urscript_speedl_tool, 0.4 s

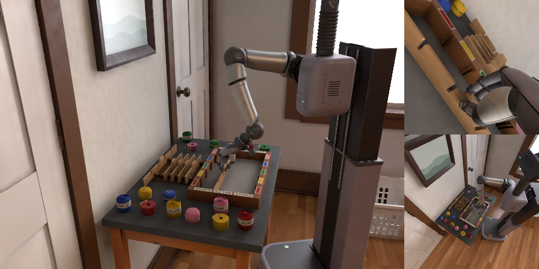R 80 635 1254, -9 100 4, -99 -10 13, 0, tips 14 37 101, 18 49 104, 2 47 106, -11 47 102. Base. Camera 679, -1 36 93, 100 2 0

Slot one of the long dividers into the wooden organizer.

speedl(in_tool([0.000, 0.003, -0.005, 0.00, 0.00, 0.00]), a=5)
rq_move(244)
set_thumb([-0.008, -0.058, 0.029])
set_index([-0.007, 0.044, 0.017])
set_middle([-0.004, 0.022, 0.008])
set_ring([-0.003, 0.009, 0.001])
set_base([0.000, 0.000, 0.000])
